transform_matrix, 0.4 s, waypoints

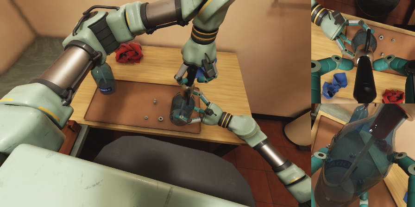R 463 -25 924, 35 92 -20, 94 -35 3, 106, tips 0 -72 145, 49 28 148, -47 29 147. L 448 -14 1100, 0 0 -100, -77 64 -1, 37, tips 0 27 132, 23 -13 133, -23 -14 133. Base. Head 14 57. Camera 93 16 1470, 53 13 -84, 25 -97 0
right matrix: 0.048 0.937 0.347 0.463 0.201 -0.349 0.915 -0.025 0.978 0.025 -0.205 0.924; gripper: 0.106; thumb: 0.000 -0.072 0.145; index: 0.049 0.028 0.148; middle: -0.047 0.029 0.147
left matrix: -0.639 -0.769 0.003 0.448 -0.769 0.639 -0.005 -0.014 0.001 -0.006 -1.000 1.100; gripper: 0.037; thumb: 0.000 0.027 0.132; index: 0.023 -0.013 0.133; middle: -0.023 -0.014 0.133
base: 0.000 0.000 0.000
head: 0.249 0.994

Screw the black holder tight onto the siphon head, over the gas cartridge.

right matrix: 0.057 0.937 0.345 0.462 0.191 -0.349 0.917 -0.025 0.980 0.014 -0.199 0.923; gripper: 0.091; thumb: 0.001 -0.029 0.144; index: 0.029 0.001 0.142; middle: -0.038 0.003 0.144
left matrix: -0.638 -0.770 0.003 0.448 -0.770 0.638 -0.002 -0.014 0.000 -0.003 -1.000 1.099; gripper: 0.027; thumb: 0.000 0.021 0.132; index: 0.018 -0.011 0.133; middle: -0.019 -0.011 0.133
